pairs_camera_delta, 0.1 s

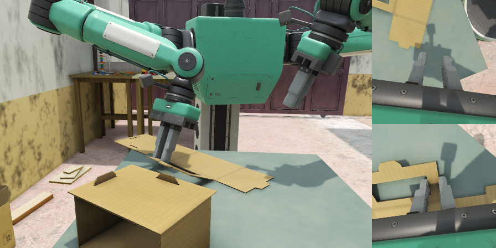R -53 69 653, -29 96 -3, -69 -18 70, 17. L 221 -48 607, -35 87 34, 63 -5 78, 26. Camera 254, 1 -97 -24

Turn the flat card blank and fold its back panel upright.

R: position x=+17 y=+1 z=-9 rotation rx=-2.7 ry=-8.9 rz=+0.3 grip=-2 | L: position x=+7 y=+14 z=+2 rotation rx=+2.2 ry=-7.0 rz=+1.3
